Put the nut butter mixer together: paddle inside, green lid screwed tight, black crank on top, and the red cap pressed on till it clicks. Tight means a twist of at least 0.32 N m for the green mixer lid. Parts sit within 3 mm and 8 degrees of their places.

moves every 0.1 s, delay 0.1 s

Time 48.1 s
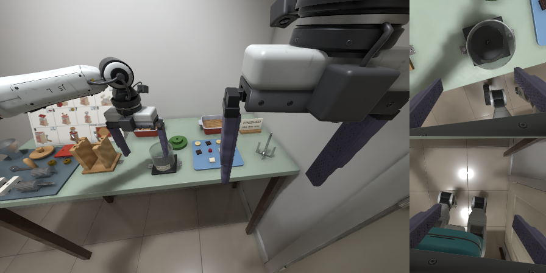C538 R527548280500600500600500497128e598503277 L450588332500600500600500498128e394527282

hold
B500500503
B500500511
B500500522
R499500500 L499500500 B500500534
B500500544
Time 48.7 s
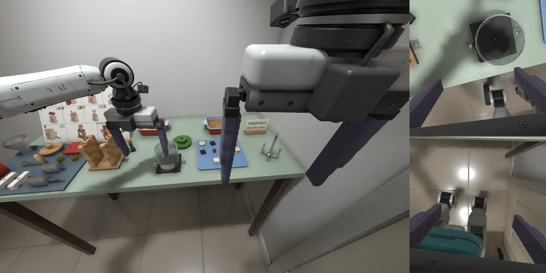C538 R527548280500600500600500497128e599503276 L450588332500600500600500498128e395527284

L499500500 B500500553
L499500499 B500500561
B500500568
R499500500 L499500500 B500500573
B500500576
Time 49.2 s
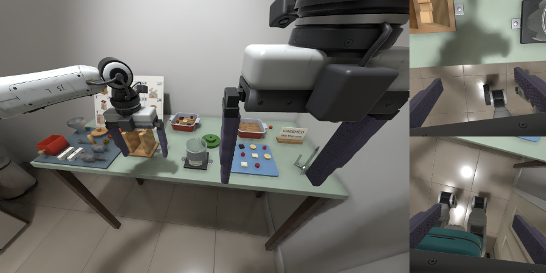C538 R527548280500600500600500497128e600503275 L450588332500600500600500498128e396527285

B500500577
B500500577
B500500576
B500500573
B500500568
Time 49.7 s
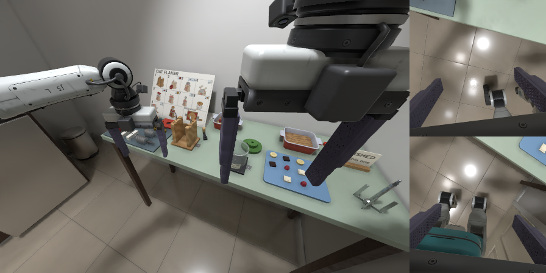C538 R527548280500600500600500497128e598503278 L449588332500600500600500498128e394527282

B500500561
B500500554
B500500545
L501500500 B500500535
R501500500 B500500523
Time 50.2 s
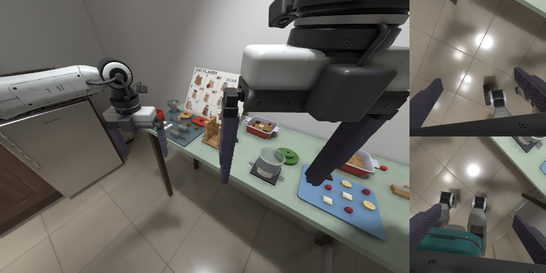C538 R527548280500600500600500497128e599503276 L450588332500600500600500498128e395527283

B500500512
L501500500 B503500504
R501500500 B511500500
B523500499
B535500500
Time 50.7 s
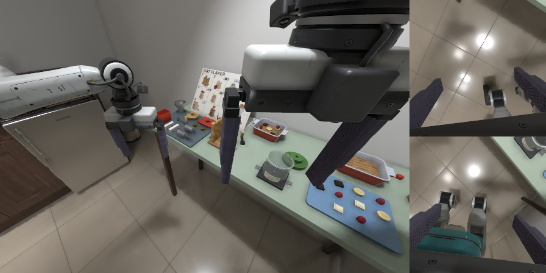C538 R527547280500600501600500497128e598504277 L450588333500600500600500498128e394527282

B545500500
B553500500
B559500500
B563500501
B565500501
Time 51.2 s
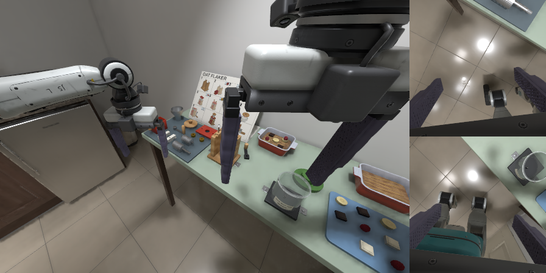C538 R527548280500600500600500497128e598504278 L450588332500600500600500498128e394527282

B564500500
B560500500
B554500500
B547500500
B538500500
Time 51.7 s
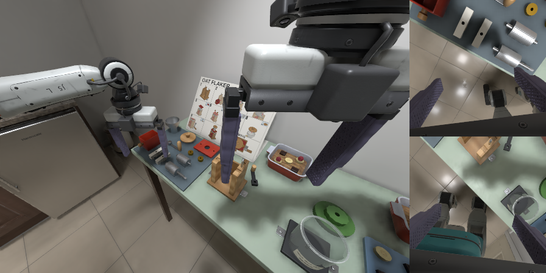C538 R527548280500600500600500497128e598503275 L450588332500600500600500498128e394527279

B528500500
L500499499 B516500500
B505500499
B499500493
B499500484
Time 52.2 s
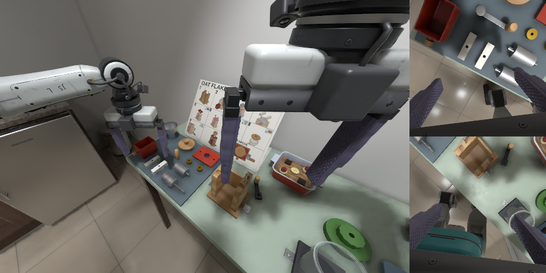C538 R527548280500600500600500497128e599504278 L450588332500600500600500498128e394527282

B500500474
L501501502 B500500465
B500500456
R501500499 L501499499 B501500448
L501500500 B501500441
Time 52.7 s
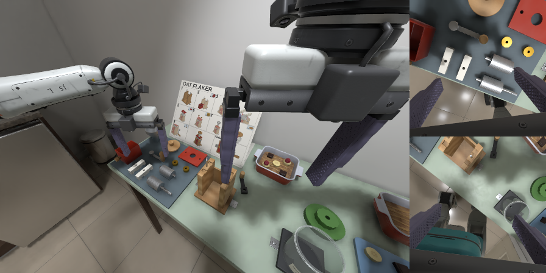C538 R527548280500600500600500497128e597504280 L450588333500600500600500498128e393527280

B500500435
L501500500 B500500430
B500500425
B500500422
B500500421
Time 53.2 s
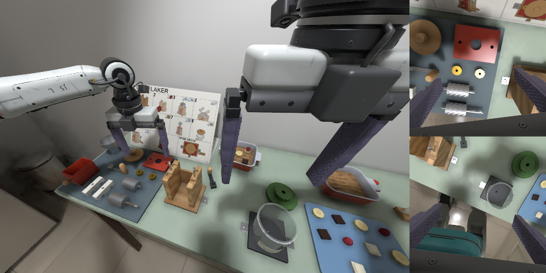C538 R527548280500600500600500497128e597504280 L450588333500600500600500498128e392527279

B500500420
B500500420
B500500422
B500500425
B500500429
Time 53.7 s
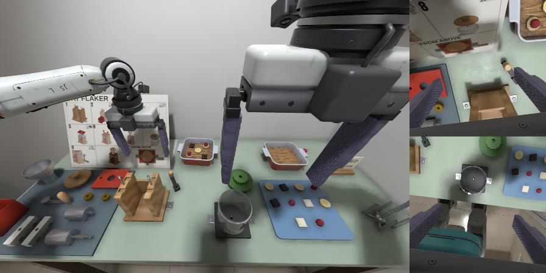C538 R527548280500600500600500497128e597504280 L450588333500600500600500498128e392527280

B500500434
B500500440
B500500447
B500500455
L499500500 B500500463
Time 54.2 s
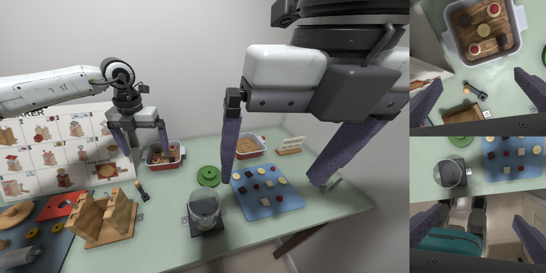C538 R527548280500600500600500497128e597504279 L450588333500600500600500498128e393527281

B500500472
L499500500 B500500482
R499500500 B500500492
L499500499
hold
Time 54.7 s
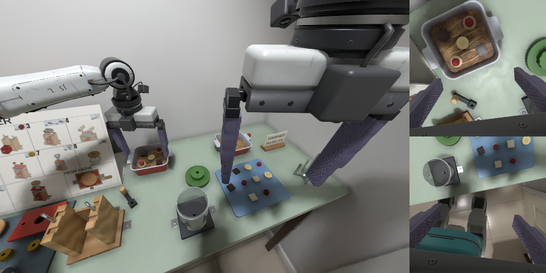C538 R527548280500600500600500497128e598504277 L450588332500600500600500498128e394527282

hold
hold
R509504506500500500494e509500494 L496502496500495500491
R519508513500500500483e519502488 L490504490500488500468
R531512520e528506483 L484506483500479500500
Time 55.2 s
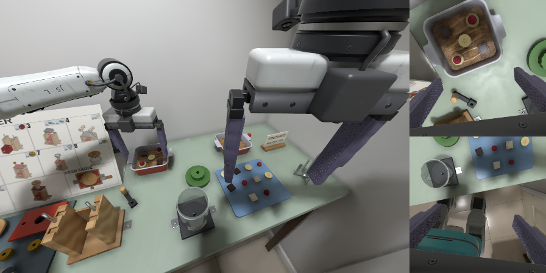C538 R530549282500600500600500497128e600504277 L449589331500600500600500503128e393527282

R539515526500500500472e531511481 L479507478500472500460
R543516529e530518483 L476509475500469500460
R543517529500500500480e526522486 L475509474499469500460
R543517529 L476509475499470500472
R543517530501500499488 L478508478499472500485
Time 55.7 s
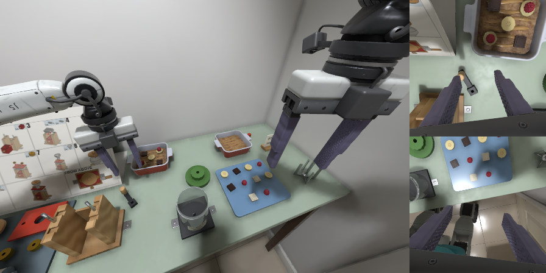C538 R551557296499600499600501497089e615511268 L437593319500600500584500554052e381529270

R543517530 L484506483499479500500
R543517529501500499489 L490504489500487500500
R544518529 L495502495500494501500
R543518530500500499489e509511492 L498501498499498501500
R543517530e506507494 L500500500
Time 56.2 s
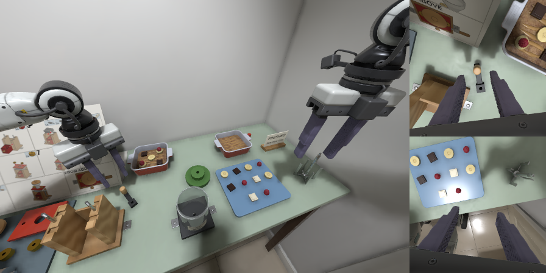C538 R575567312499600500600501498057e624522262 L430595312500600500566500575044e375532261

R543517530501500500489
R542517529
R540516528501501499496
R531512522
R520508515501500499500
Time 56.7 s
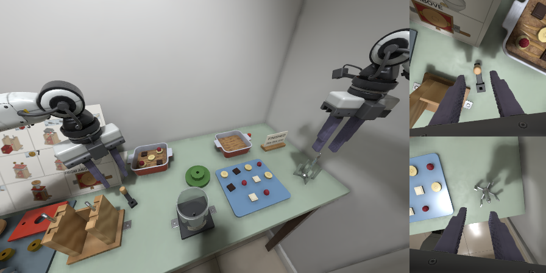C538 R597576327499600499600501497040e626527261 L430596312499600500566501575044e375531262

R509503508
hold
hold
hold
hold
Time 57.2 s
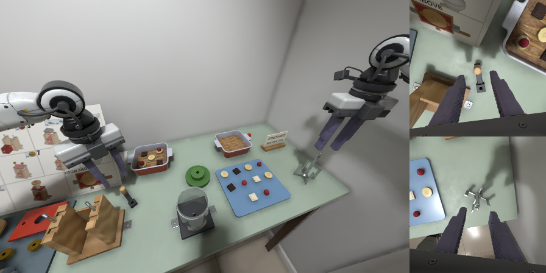C538 R601577330500600500600500497040e626527262 L430596312499600500566501575044e375531262

hold
R500510501
R500522502
R500531501
R500534501
R500529500
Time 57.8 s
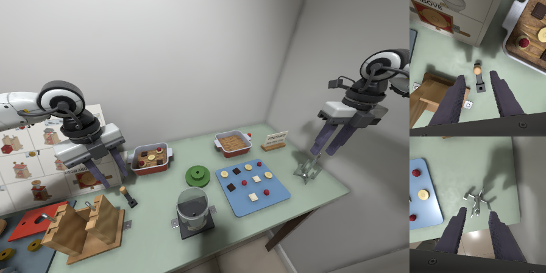C538 R600585331500600500600500497040e626530261 L430596312499600500566501575044e375531262

R500521500
R500513500
R500507500500500500460
R500503500
hold
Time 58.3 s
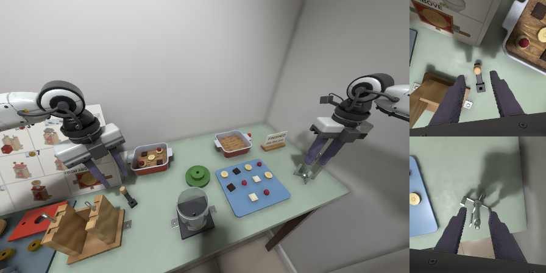C538 R601596331500600500600500497040e627534261 L430596312499600500566501575044e375531262

hold
R500500500
hold
hold
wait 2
R500488500
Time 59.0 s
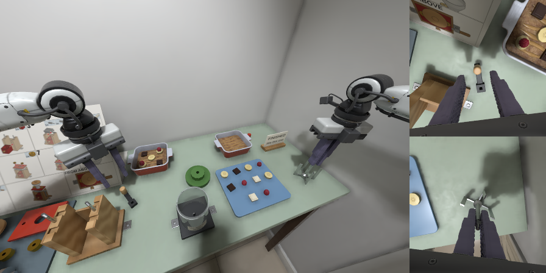C538 R601596331500600500600500497009e627534261 L430596312499600500566501575044e375531262

R499476500e498489501
R494464499500499500500e497484501
R487460496500498500500
R474467492500495500500
R463479487500493500500
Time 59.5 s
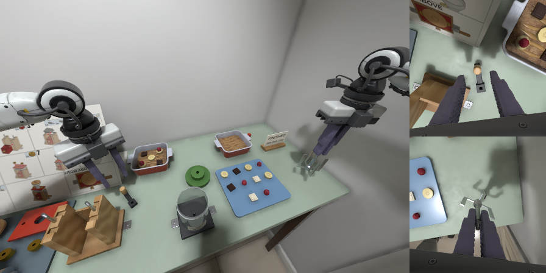C538 R597581330500600500600500499009e626529262 L430596312499600500566501575044e375531262

R455487484500492500500
R450491483500492500500
R448493482499491500500
R447493482499491501500e486491515
R448493482500491501500e483488516
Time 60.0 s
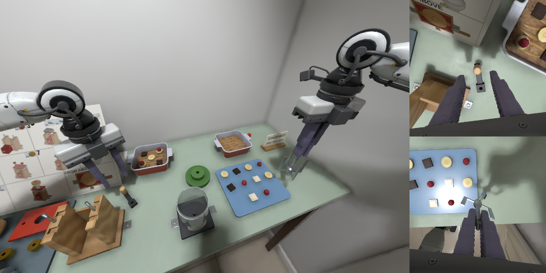C538 R571575320501600500599499515009e622525267 L430596312499600500566501575044e375531262

R448493482500491501500
R448493482500491501500
R448493483500491501500
R448493482500491500500
R448493482499491500500e467487520
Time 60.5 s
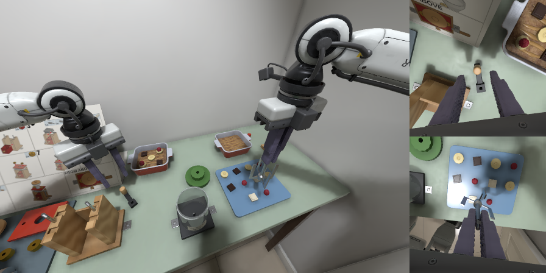C538 R542571311500600500595500532009e610520277 L430596312499600500566501575044e375531262

R448493482499491501500e464486518
R448493482500491501500e462488517
R448493483500491501500e459488515
R448492483500491501500
R449493483500491500500
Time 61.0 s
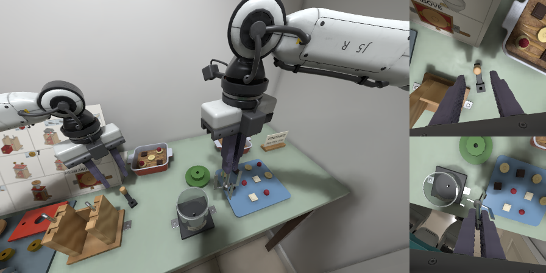C538 R514568301500600500588500548009e589512287 L430596312499600500566501575044e375531262

R452494483500491500500
R462495487500493501500
R475496491500496501500
R489498496
R497499499
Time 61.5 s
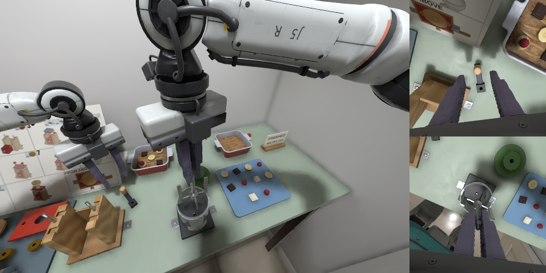C538 R494565293500600499581500558009e568509290 L430596312499600500566501575044e375531262

hold
hold
R500514500
R500530500
R500543500500499500500e503519507
R500548500e503520507
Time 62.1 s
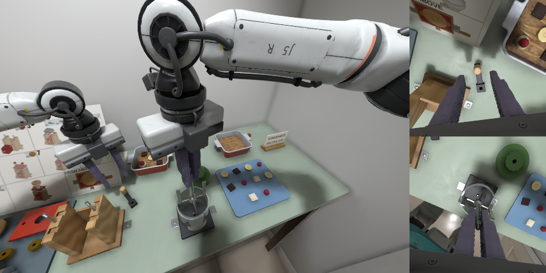C538 R493572293500600500582500558009e568512292 L430596312499600500566501575044e375531262

R500544500e501519506
R500535500
R500522499
R500512499
hold
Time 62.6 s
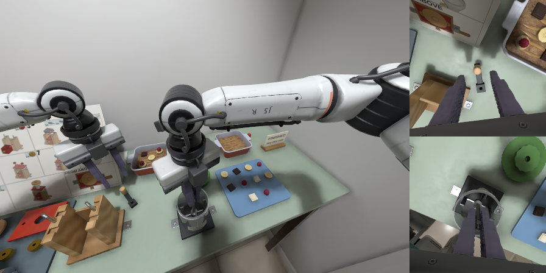C538 R493593293500600500581500559009e568522295 L430596312499600500566501575044e375531262

R500501500
hold
hold
R500501501500500500519
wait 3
R500501500
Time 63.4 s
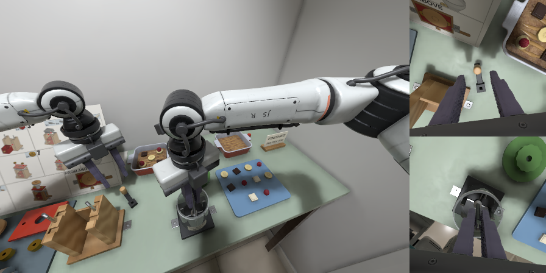C538 R493594293500600500581500559021e568522295 L430596312499600500566501575044e375531262

hold
R500494500
R500483500
R500473503500500500503
R500468508
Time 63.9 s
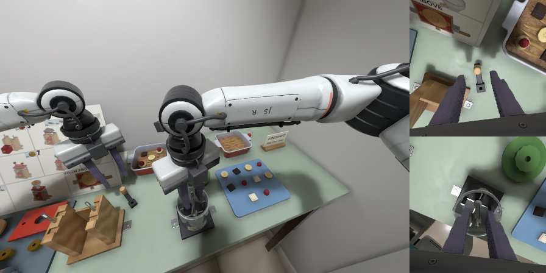C538 R493590293500600500581500559028e568521294 L430596312499600500566501575044e375531262

R501476517500500500515
R502493528
R502509538500500500529
R502519545
R501524547500500500513
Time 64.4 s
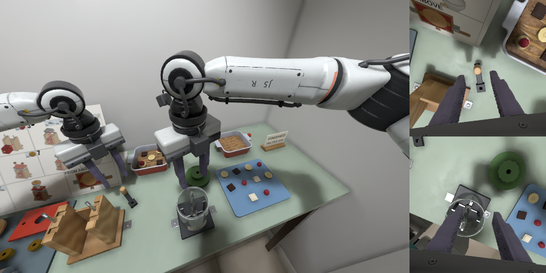C538 R494583305500600500581501559057e568519294 L430596312499600500566501575044e375531262

R502525548
R502521541501500500506
R501516530
R500509517
R499503507
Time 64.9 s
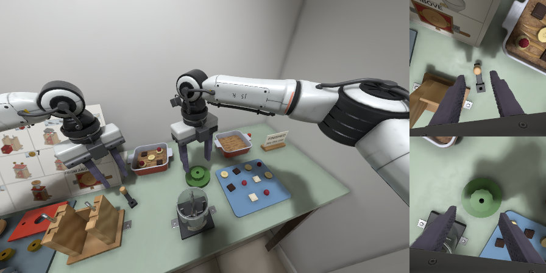C538 R495594327500600499581501559076e562528296 L430596312499600500566501575044e375531262

R500501502
hold
hold
R500509500e500500500
R499520501
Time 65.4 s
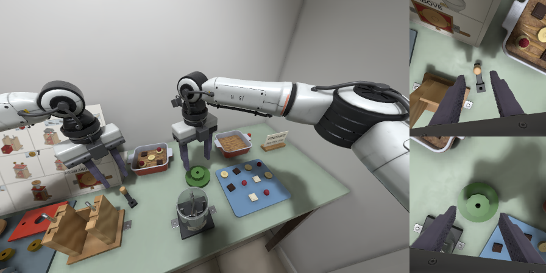C538 R495595329500600499581500559076e562528296 L430596312499600500566501575044e375531262

R499530501
R500534500
R500528500
R500519500
R499511500
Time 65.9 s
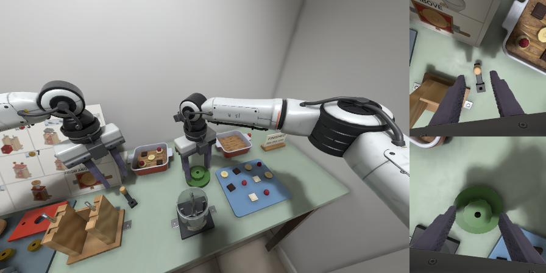C538 R495609330500600499581500559076e561535297 L430596312499600500566501575044e375531262

R499506500500500500460
R500503500500500500460
R500502500501500500460
hold
R501500500500500500460
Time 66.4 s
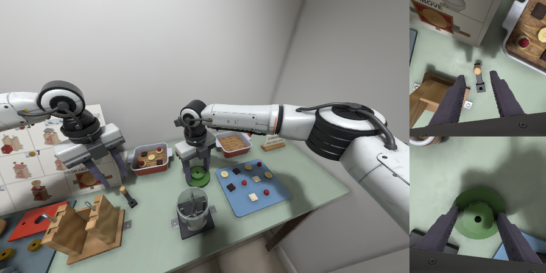C538 R494613330500600500581500559060e561536297 L430596312499600500566501575044e375531262

R501500500499500500490
R500500500500500500490
R500500500500500500490
hold
hold
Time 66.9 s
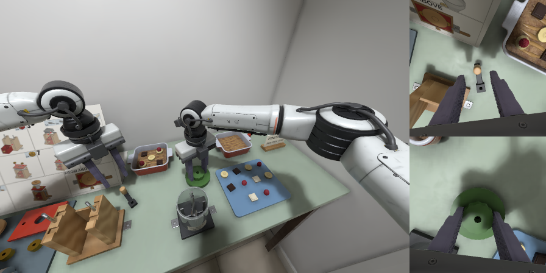C538 R494613330500600500581500559051e562536297 L430596312499600500566501575044e375531262

hold
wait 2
R500490500
R500478500
R500463500
R500453500
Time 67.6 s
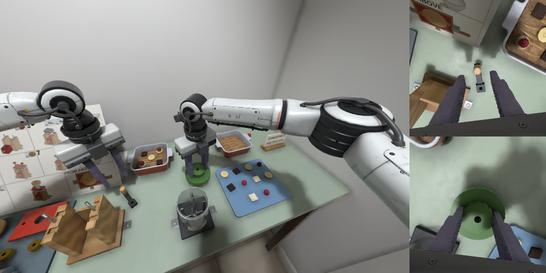C538 R495607330500600500581500559051e562534297 L430596312499600500566501575044e375531262

R500449500
R499450499
R499453495500498500500
R500458490500495500500
R500469479500490499500
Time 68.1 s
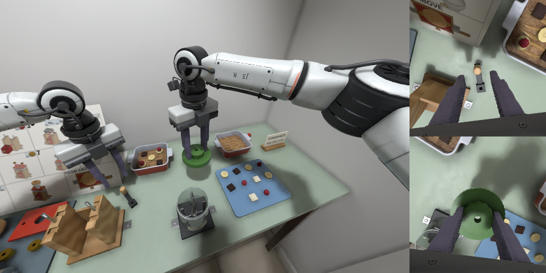C538 R494580328499600500580500560051e561522295 L430596312499600500566501575044e375531262

R499480468500484499500
R498489458500479500500
R498494452499476500500e512493497
R499497450499475500500
R498498452499476500500
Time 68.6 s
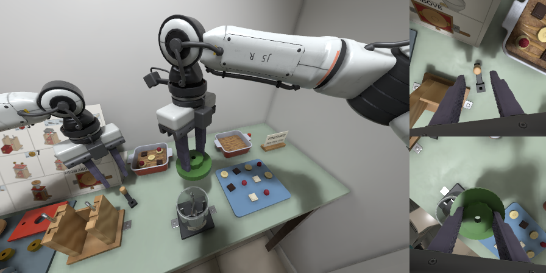C538 R494572308500600501553499585051e566515293 L430596312500600500566501575044e375531262

R499498463499482500500
R499499476499488500500
R499500489499494500500
hold
R500500500499500500500
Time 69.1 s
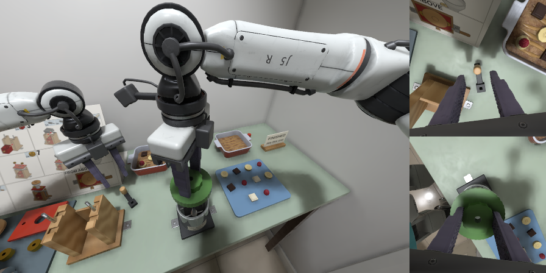C538 R493571293500600500531500595051e568514293 L430596312499600500566501575044e375531262

R500500500
R500502500
R500512500
R500522500
R499526500
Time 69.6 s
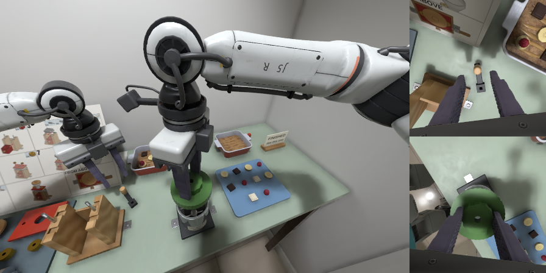C538 R493575293500600500531501595051e568516293 L430596312499600500566501575044e375531262

R500526500
R500524500
R500522500e500508502
R500517500e500505501
R500513499
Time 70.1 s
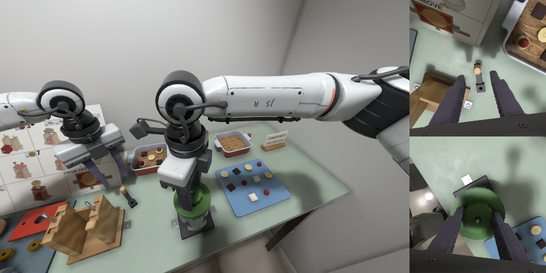C538 R493589293500600500531500595051e568523295 L430596312499600500566501575044e375531262

R500507500
hold
hold
R500503500500515500504
R500503500500532500500
R500503500500544500500
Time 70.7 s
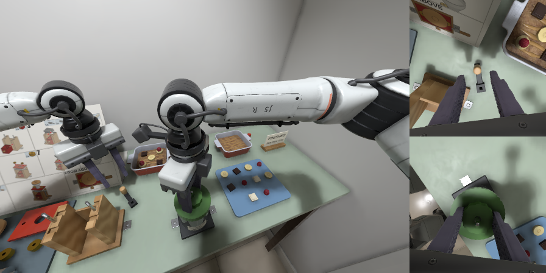C538 R493590294500600500539500592051e568523295 L430596312499600500566501575044e375531262

R500503500500550500500
R500502499500552500500e499491498
R500502499500553500500
R500502499500553500500e499489497
R500502499500553500500
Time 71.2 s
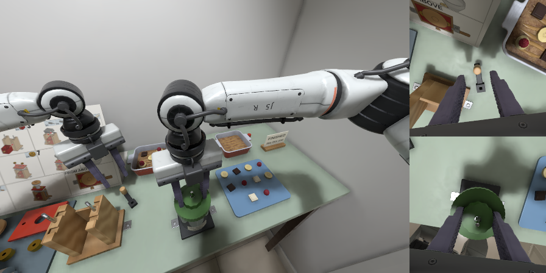C538 R493590294500600500596500526051e568519294 L430596312499600500566501575044e375531262

R500502499500554500500
R500502499500554500500e498488496
R499502500500553500500
R499502500500553500500
R499501500500553500500e497487495
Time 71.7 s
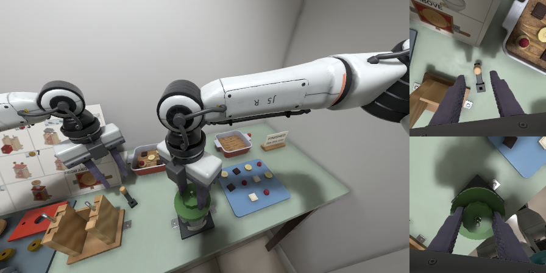C538 R493590294500600500575500434051e568513292 L430596312499600500566501575044e375531262

R499501500500554500500
R499501500500554500500
R499501500500553500500
R499501500500553500500e495484493
R499501500500554500500
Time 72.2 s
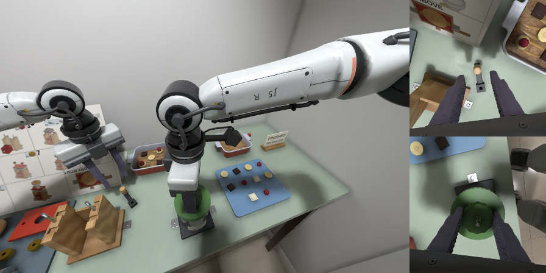C538 R493590293500600500476500403051e566504289 L430595312499600500566501575044e375531262

R499501500500554500500
R499501501500553500500
R500500501500553500500
R500500501500553500500e491482488
R500500501500553500500
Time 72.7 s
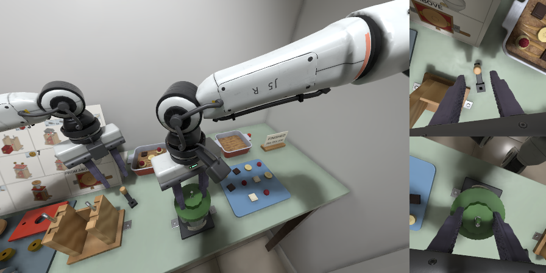C538 R493590293500600500405500468051e563496284 L430596312499600500566501575044e375532262

R500500501500553500500
R500500501500553499500
R500500501500553499500
R500500501500553499500
R500500501500550499500
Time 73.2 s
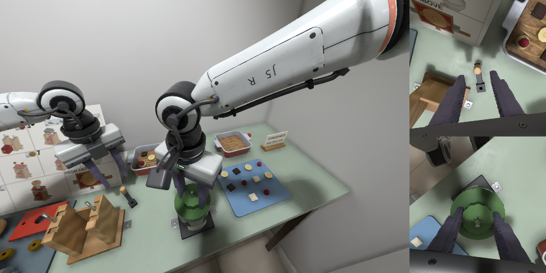C538 R493590293500600500416500554051e558489278 L430596312499600500566501575044e375531262

R501499501500539499500
R501499501500526499515
R501499501500514499500
hold
hold
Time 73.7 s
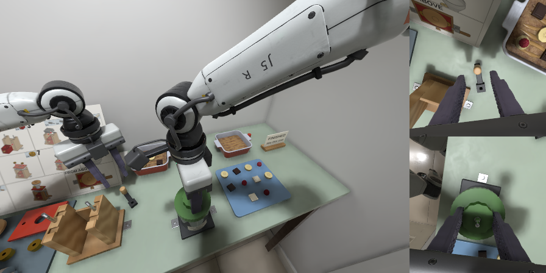C538 R493590293499600500463500593054e554484273 L430596312499600500566501575044e375531262

R500500499500497500500
R499501499500483500500
R500500499500468500500
R500500500500456500500
R500500500500449500500
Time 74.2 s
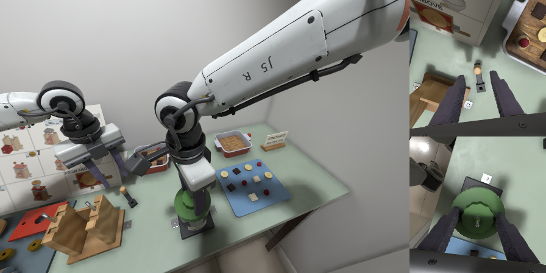C538 R493590293500600500442500582066e556486275 L430596312499600500566501575044e375531262

R500500500500446500500
R500500501500446500500
R500500500500446500500
R500500500500446500500e507514510
R500500500500445500500
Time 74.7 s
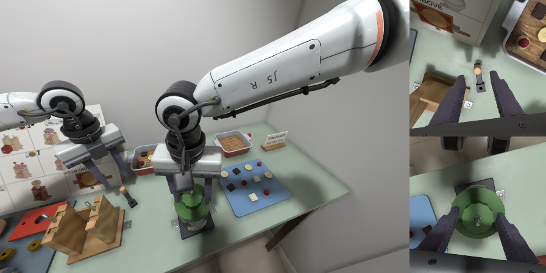C538 R493590293500600500400500496066e562495283 L430596312499600500566501575044e375531262

R500500500500445500500
R500501500500446500500
R500501500500446500500
R500500500500446500500
R500500500500446500500e503512506
